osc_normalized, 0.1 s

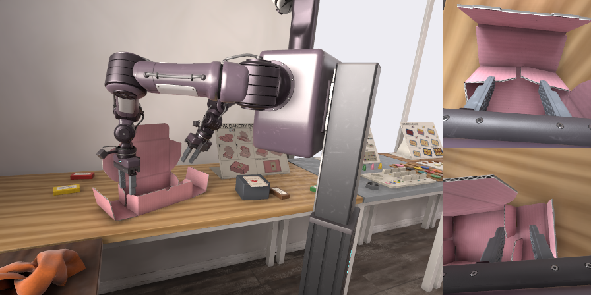R 520 -60 935, 45 22 -87, -17 -93 -32, 36. L 554 228 881, 0 0 -100, 98 -18 0, 66. Base. Camera -201 769 1261, 53 -81 -23, -83 -56 6

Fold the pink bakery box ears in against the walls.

[-0.021, -0.042, 0.010, 0.107, 0.014, 0.011, -0.39, 0.000, 0.000, 0.000, 0.000, 0.000, 0.000, -0.20, 0.000, 0.000, 0.000]
